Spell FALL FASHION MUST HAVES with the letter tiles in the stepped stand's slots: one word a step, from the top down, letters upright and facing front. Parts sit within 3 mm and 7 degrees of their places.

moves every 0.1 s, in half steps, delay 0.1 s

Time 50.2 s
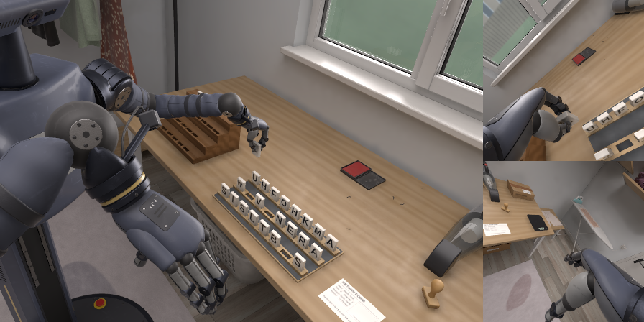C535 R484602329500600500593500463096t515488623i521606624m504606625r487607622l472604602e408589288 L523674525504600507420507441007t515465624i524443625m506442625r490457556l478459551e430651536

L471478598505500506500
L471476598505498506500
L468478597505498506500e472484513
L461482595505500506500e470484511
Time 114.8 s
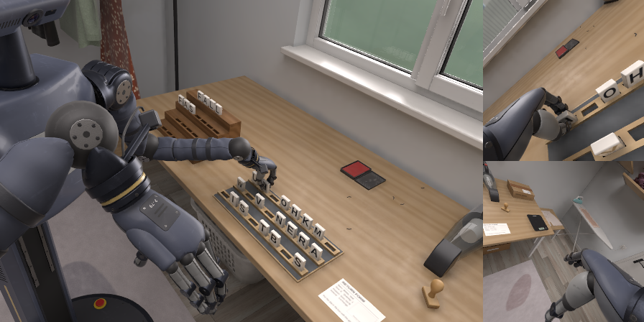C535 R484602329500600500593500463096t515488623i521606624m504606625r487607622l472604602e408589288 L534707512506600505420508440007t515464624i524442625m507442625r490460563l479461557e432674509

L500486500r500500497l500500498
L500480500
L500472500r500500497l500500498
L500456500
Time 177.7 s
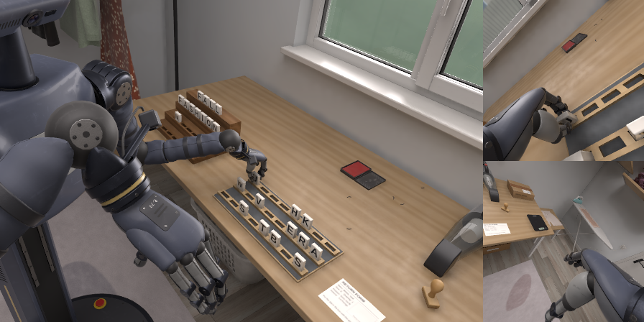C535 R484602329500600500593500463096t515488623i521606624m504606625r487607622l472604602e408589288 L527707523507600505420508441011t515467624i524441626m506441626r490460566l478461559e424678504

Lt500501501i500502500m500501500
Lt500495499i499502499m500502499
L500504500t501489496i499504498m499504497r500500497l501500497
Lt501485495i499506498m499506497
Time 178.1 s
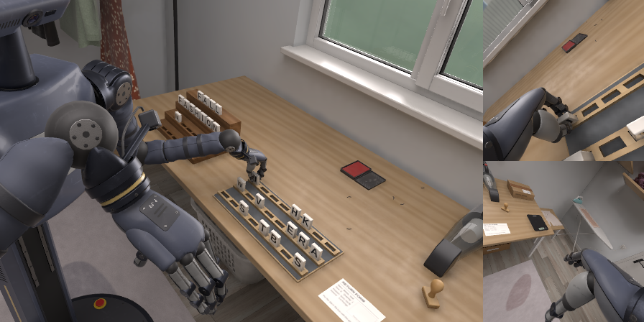C535 R484602329500600500593500463096t515488623i521606624m504606625r487607622l472604602e408589288 L527707523507600505420508441009t515467625i524443626m507443626r490460566l478461559e424678504

L500498500i499506497r500500497
L500492500i498508497m500507497r500500497l501500497
L500488500
L500486500r500500497
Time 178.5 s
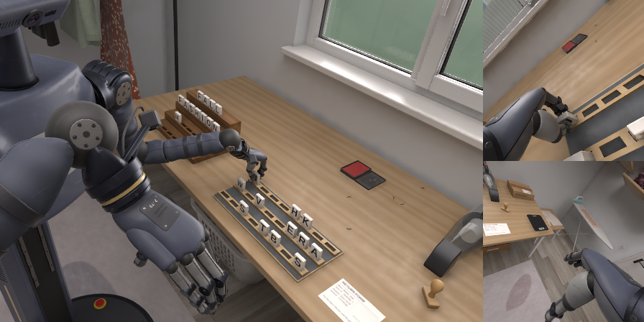C535 R484602329500600500593500463096t515488623i521606624m504606625r487607622l472604602e408589288 L527706523507600505420508441007t515466624i523443625m506443625r490460561l479461555e424678504

L500480500i499507498r500499497l500500498
L500472500
L500458500
L498444501t502486496r500499498l500499498
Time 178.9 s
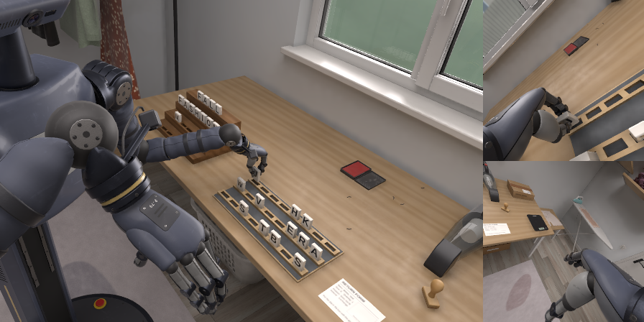C535 R484602329500600500593500463096t515488623i521606624m504606625r487607622l472604602e408589288 L527701523507600505420508441007t515466624i524444625m506443625r490459558l479461553e425677505

L485438510
L467442519
L439458533r499499499l500499499
L419474547e433486525
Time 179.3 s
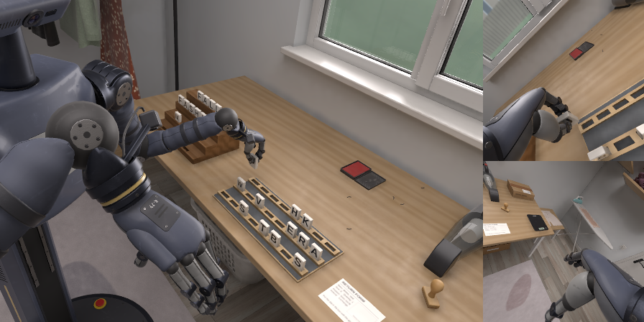C535 R484602329500600500593500463096t515488623i521606624m504606625r487607622l472604602e408589288 L522688526507600505420509441007t515466624i524443626m506443625r490459557l479460551e426675509

L409486553500500503500
L409492555501500504500
L411494558503500503500
L415496563504500505500
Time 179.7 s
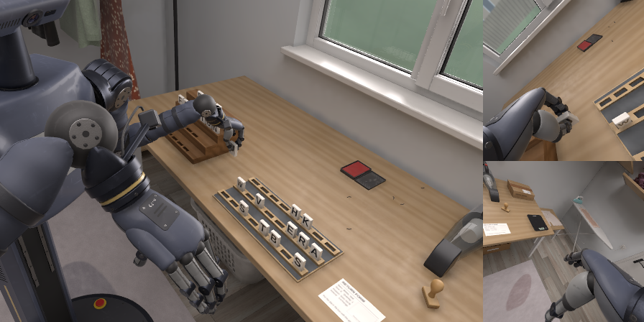C535 R484602329500600500593500463096t515488623i521606624m504606625r487607622l472604602e408589288 L502684537505600506420508441007t515466624i524443626m506443625r490458556l478459551e409673512

L420498569505500506500
L424500574506500508500
L424500578505498509500
L429500580505498509500
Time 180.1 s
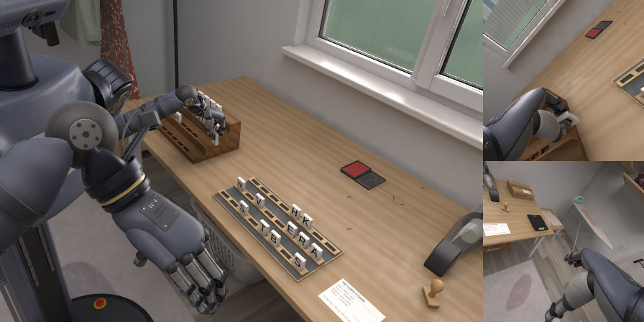C535 R484602329500600500593500463096t515488623i521606624m504606625r487607622l472604602e408589288 L485683553501600509419506441007t515466624i524443626m506443625r490458556l478459551e395668513

L434502584506500508500
L437502584506500508500
L437502584505500506500
L435502585505500506500
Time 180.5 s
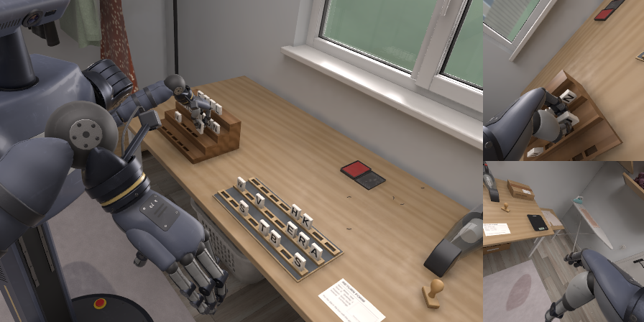C535 R484602329500600500593500463096t515488623i521606624m504606625r487607622l472604602e408589288 L470683571495599513419504441007t515466624i524443626m506443625r490458556l478459551e386662516

L435502585505498506500
L438502583505498503500
L447508571504500502500
L457512558503500503500
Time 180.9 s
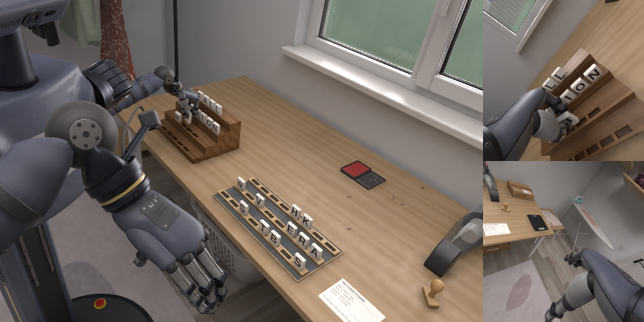C535 R484602329500600500593500463096t515488623i521606624m504606625r487607622l472604602e408589288 L457683590492598516420503441007t515466624i524443626m506443625r490458556l478459551e382656519

L472518538
L483522521
L493520508
L498516501t501486495m499506498r500499500l500499500
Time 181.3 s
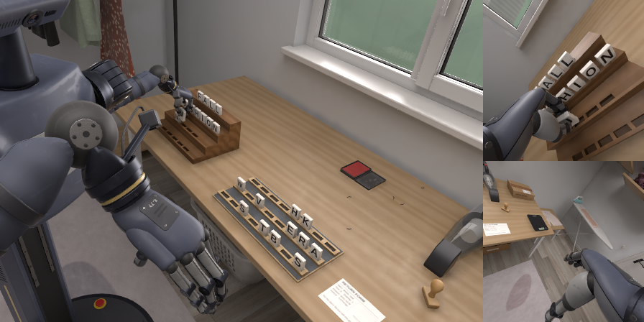C535 R484602329500600500593500463096t515488623i521606624m504606625r487607622l472604602e408589288 L451687597490598516420502441007t515466624i524443626m506443625r490458556l478459551e381654520

hold
hold
hold
hold
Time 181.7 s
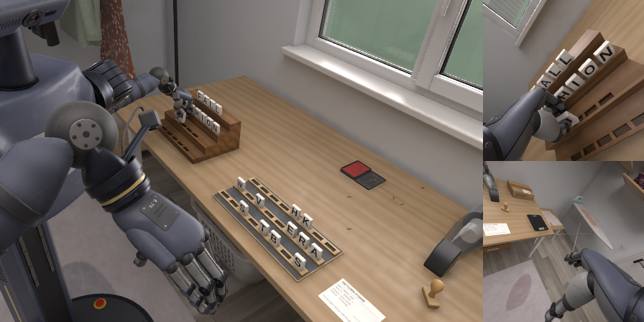C535 R484602329500600500593500463096t515488623i521606624m504606625r487607622l472604602e408589288 L451688597490598517420502441007t515465624i524443626m506443626r490457556l478458551e381655520

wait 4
L504514502502500496500
L507526505503500495500
L505526503
L505518503
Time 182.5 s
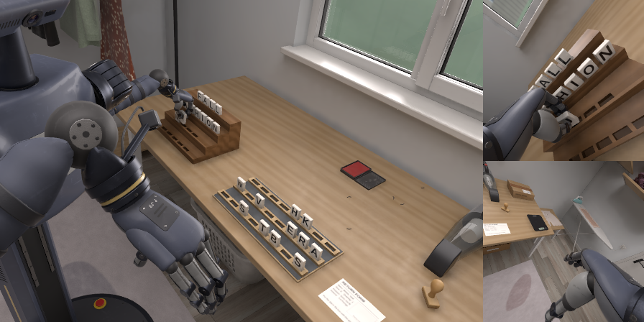C535 R484602329500600500593500463096t515488623i521606624m504606625r487607622l472604602e408589288 L452690597493598518420505441007t515465624i524443626m506443626r490457556l478458551e382656519

L503514503
L501510502
L502508499
L502508499
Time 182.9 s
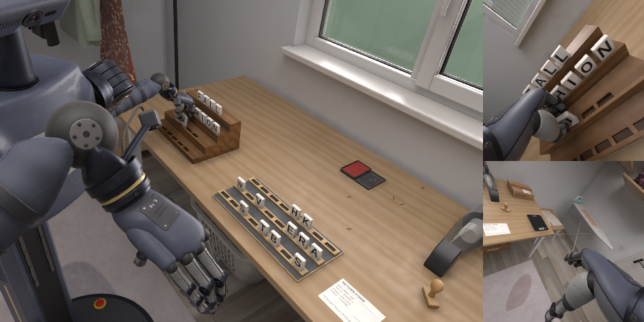C535 R484602329500600500593500463096t515488623i521606624m504606625r487607622l472604602e408589288 L453693598493598518420505441007t515465624i524443626m506443626r490457556l478458551e382657519

L498510501497500497500
L497512503493500495500
L495514507487500490500
L495514509480500485500
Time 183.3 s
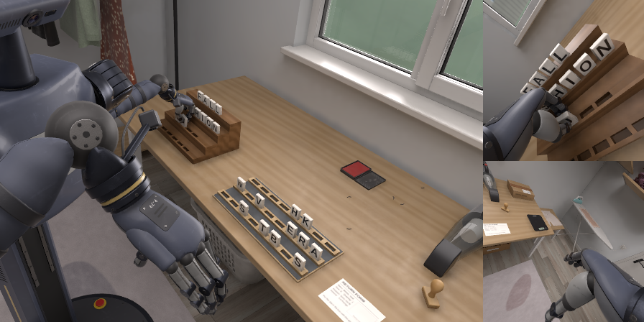C535 R484602329500600500593500463096t515488623i521606624m504606625r487607622l472604602e408589288 L453695598494599516420505440007t515465624i524443626m506443626r490457556l478458551e383658518

L493514508482500487500
L497512505488500492500
L498506501496500495500
L500504500499500498500
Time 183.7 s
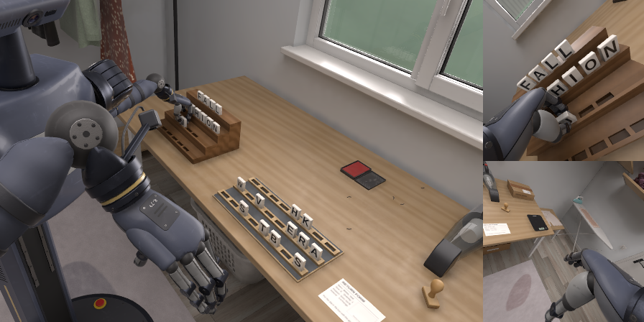C535 R484602329500600500593500463096t515488623i521606624m504606625r487607622l472604602e408589288 L452697599503600504420505440007t515465624i524443626m506443626r490457556l478458551e384657520

hold
hold
hold
hold
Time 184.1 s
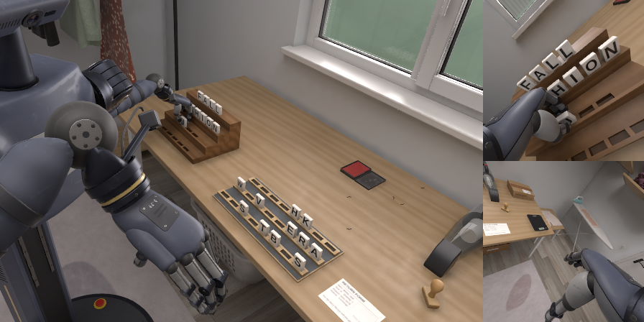C535 R484602329500600500593500463096t515488623i521606624m504606625r487607622l472604602e408589288 L452697599504600503420505440007t515465624i524443626m506443626r490457556l478458551e384657520

Lt501493498i499504499m500503499
Lt499500500i500501500m500501500
Lt500501500i500499500m500498500
Lt500502500i500497500m500497500
Lt500503500i500496500m500496500
Lt500504500i500496500m500496500
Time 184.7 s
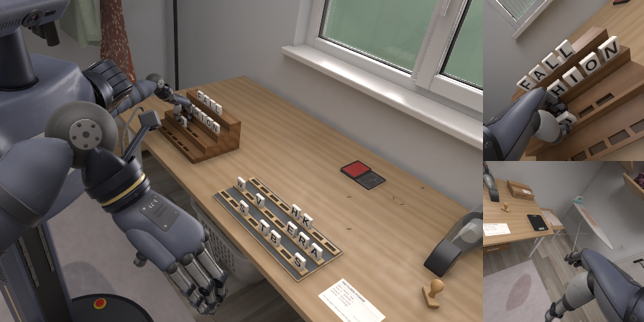C535 R484602329500600500593500463096t515488623i521606624m504606625r487607622l472604602e408589288 L452698599504600503420505440011t514467624i524442626m506441626r490457556l478458551e384657520

Lt500502500i500495500m500496500r500501502l500501501
Lt501500500m500495500
Lm500495500
L501502502t500499500l501500501
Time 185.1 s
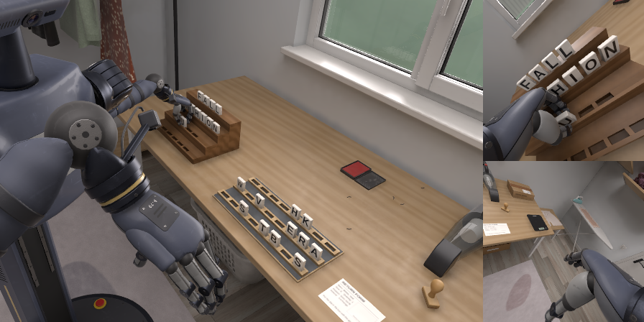C535 R484602329500600500593500463096t515488623i521606624m504606625r487607622l472604602e408589288 L452698599504600503420505440018t515470624i524436626m506438625r490458558l478459552e384657520

L501494502t500502500i500499500m500493501r500501503l501500501
L501478502m500492501r500502503l501503503
L504460499r500503504l501502505
L506444495m501496500r500502503
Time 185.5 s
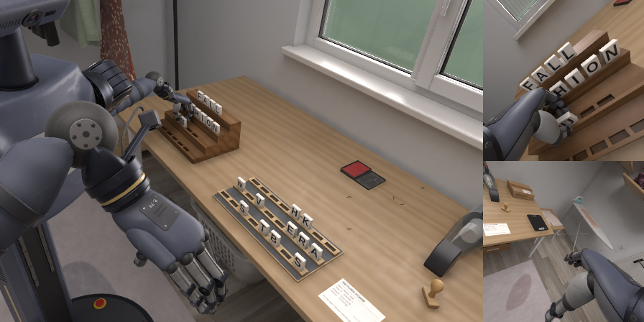C535 R484602329500600500593500463096t515488623i521606624m504606625r487607622l472604602e408589288 L452694599504600503420505440023t515471624i524435626m506433625r490460561l478461554e384657520

L515442478r500500502
L529458453m500502500r500500502l500500502
L543480432t500502500i500499499
L553494416r500500502l500500502
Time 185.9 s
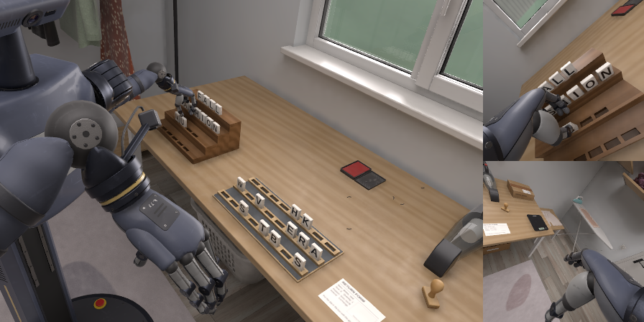C535 R484602329500600500593500463096t515488623i521606624m504606625r487607622l472604602e408589288 L456684592504600504420505440024t515472624i524435626m506431625r490461564l479461558e381654521

L557500411i500499500m500501500r500499501
L558502410r500499501
L557504408499502498500r500499501
L557504408
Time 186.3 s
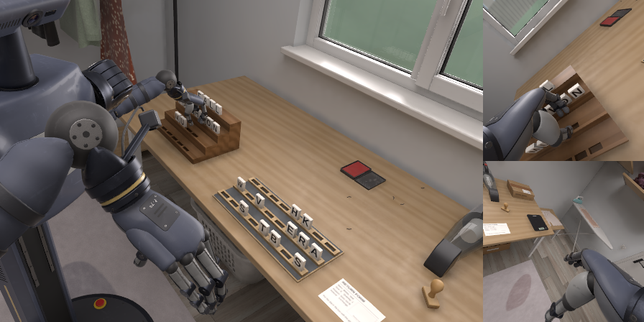C535 R484602329500600500593500463096t515488623i521606624m504606625r487607622l472604602e408589288 L469683572504600504420506440025t515474624i524433626m506433625r490460565l479461560e382659516

L558502410
L558502410502500499500
L558504410
L561506410
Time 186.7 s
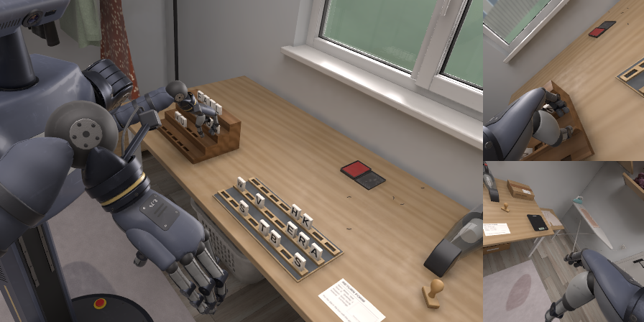C535 R484602329500600500593500463096t515488623i521606624m504606625r487607622l472604602e408589288 L481683553505600505420507440025t515474624i524434626m506433625r490460566l479461560e387665512

L562508412
L564510413499500498500
L564510413
L564512413
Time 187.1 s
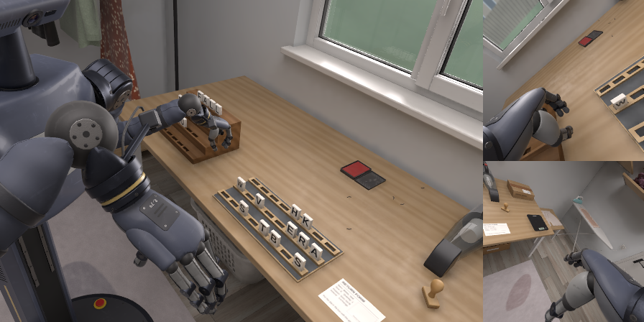C535 R484602329500600500593500463096t515488623i521606624m504606625r487607622l472604602e408589288 L494685533506600504420507440025t515474624i524434626m506433625r490460566l479461560e397671510

L561514413500502500500
L557514411
L549514407
L541516401500500497500
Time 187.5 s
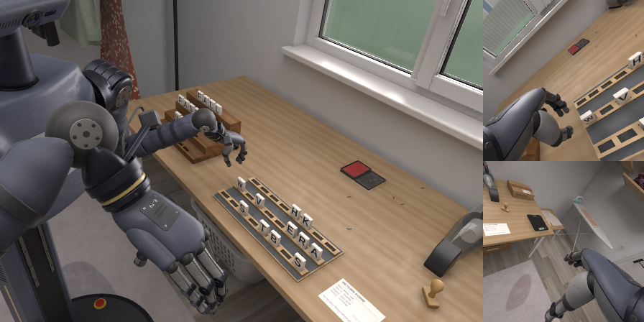C535 R484602329500600500593500463096t515488623i521606624m504606625r487607622l472604602e408589288 L507687514506600505420507441025t515474624i524434626m506433625r490460566l479461560e411677505

L533516397
L524514396e543516458
L519516405
L514522422
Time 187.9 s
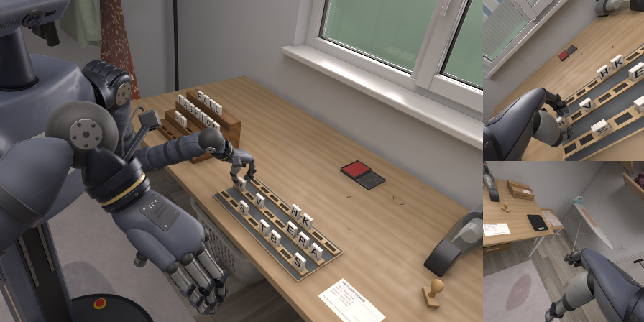C535 R484602329500600500593500463096t515488623i521606624m504606625r487607622l472604602e408589288 L514690492507600505420509441025t515474624i524434626m506433625r490460566l479461560e420681496

L509526444
L505526468
L503522485
L501520494
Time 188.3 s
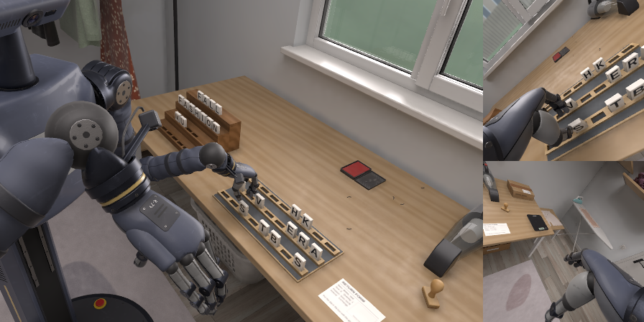C535 R484602329500600500593500463096t515488623i521606624m504606625r487607622l472604602e408589288 L515695481507600505420509441025t515474624i524434626m506433625r490460566l479461560e422683489

L500514500
hold
hold
hold
L498518501
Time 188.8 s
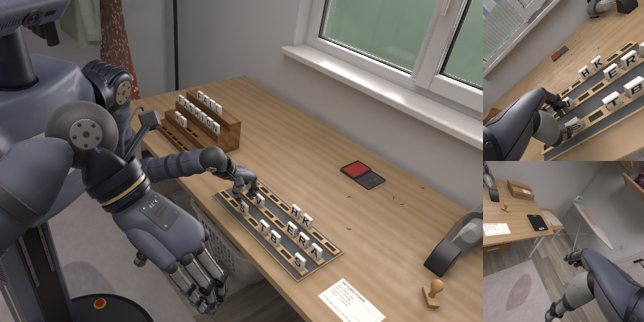C535 R484602329500600500593500463096t515488623i521606624m504606625r487607622l472604602e408589288 L515697481507600505420508441025t515474624i524434626m506433625r490460566l479461560e421683488

L498534501
L498544501
L500544500t500497500i500503500m500503500e489498506
L500536500t501497499m500502499e497496512
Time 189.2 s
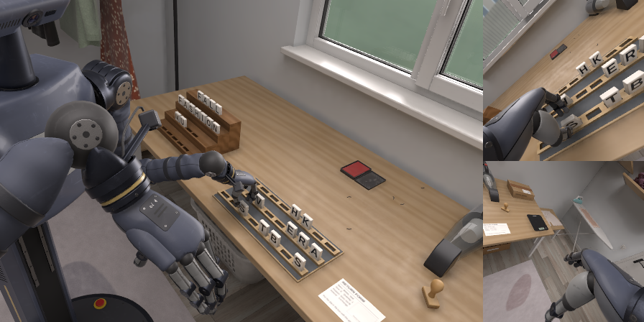C535 R484602329500600500593500463096t515488623i521606624m504606625r487607622l472604602e408589288 L515702481507600505420508441025t515474624i524434626m506433625r490460566l479461560e419683488

L500524500t500498500m500503500e501496517
L498512501500500500500t500497499i500502499m500502499e503496510
Lt501493499i499504499m500504499r500500498l500500498
L500502500t500501500i500501500m500501500r500499500l501500500
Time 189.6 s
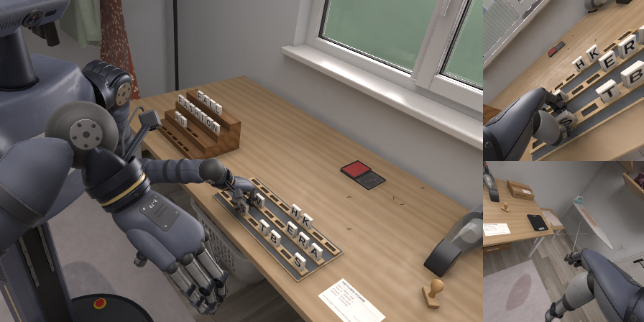C535 R484602329500600500593500463096t515488623i521606624m504606625r487607622l472604602e408589288 L515707481507600505420508441019t515471624i524437625m506436625r490460566l479461560e418683491

Lt500498500i500502500m500501500r500500499l500500499
Lt500500501i501503500m500503501r500500501l500500501
Lt500498501i500504500
Lt500498501i500504501m500504501
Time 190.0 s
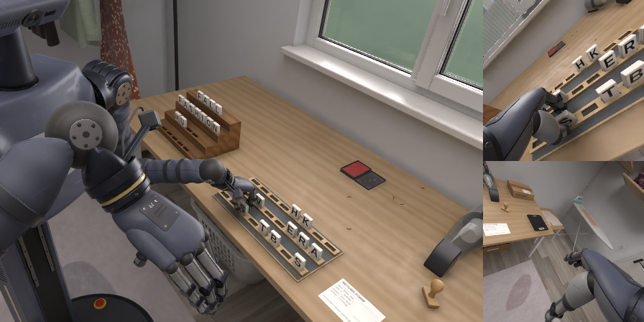C535 R484602329500600500593500463096t515488623i521606624m504606625r487607622l472604602e408589288 L515707481507600505420508441014t515468624i524440625m506438625r490460565l479461559e418683491

Lt500496500i500504500m500505500
Lt499500500i500499500m500505500
Lt500498499i500502499m500501499
Lt501492498i499505499m500502498r500500499l501500499
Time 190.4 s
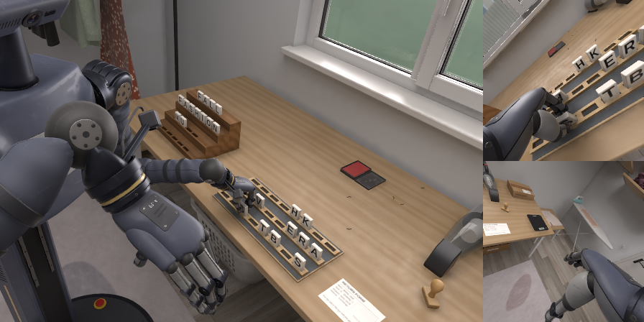C535 R484602329500600500593500463096t515488623i521606624m504606625r487607622l472604602e408589288 L515707481507600505420508441010t515467625i524443626m506443626r490460566l478461560e418683491

Lt501486496i499508498m500505497r500500497l501500497
Lt501484495i498508497m500507497
L500500500r500500497l501500497
L500496500i498508497r500500497l501500497
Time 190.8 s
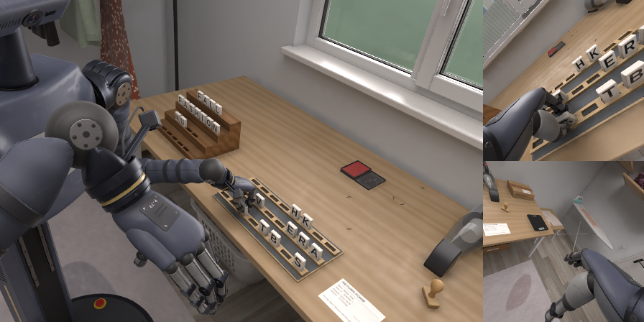C535 R484602329500600500593500463096t515488623i521606624m504606625r487607622l472604602e408589288 L515707481507600505420508441008t515466624i524444626m507443625r490460563l479461557e418683491

L500490500
L500488500r500500497l500500498
L500482500r500500497l500500498
L500478500
